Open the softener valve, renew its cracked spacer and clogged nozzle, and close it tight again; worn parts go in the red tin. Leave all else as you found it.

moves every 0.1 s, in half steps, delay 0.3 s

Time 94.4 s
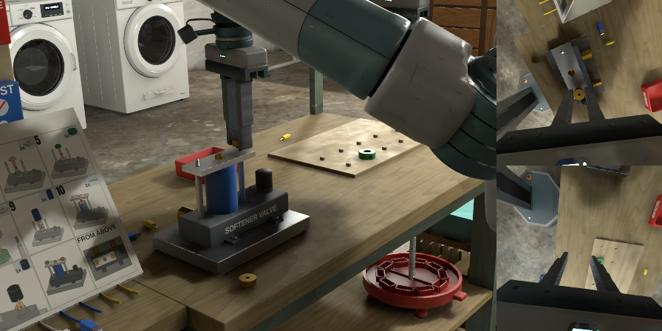C519 R571578603500600500427500568056e653522623 L492592544500600500445500583027e474500463

L510444471500548500500
L519444443500570500500
L531470412500584500500
L537506393500588498500
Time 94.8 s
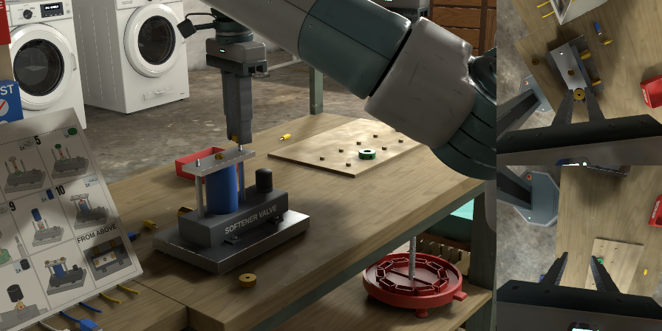C519 R571578603500600500427500568056e653522623 L492589543500600500451500587027e474500463

L535548393500588498500
L533582402500586498500e462554442
L528604416498586500500
L526616426498584500500
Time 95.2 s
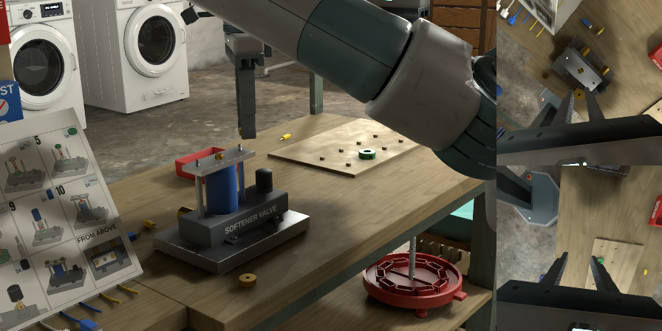C519 R571578603500600500427500568056e653522623 L496585531500600500491500600027e471499453

L526622430500584500500
L525624433500582500500
L525624433500582500500e470580488
L524622437500580500500e473578491
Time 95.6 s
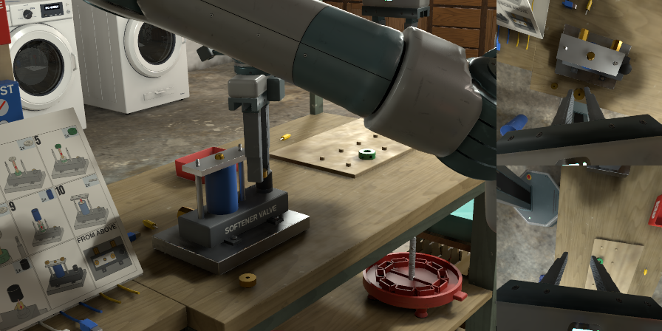C519 R571578603500600500427500568056e653522623 L500601518500600499537501593027e466508445

L519614451500574500500e478574500
L512602468500564498500e484568509
L507578483500546500500
L503554493
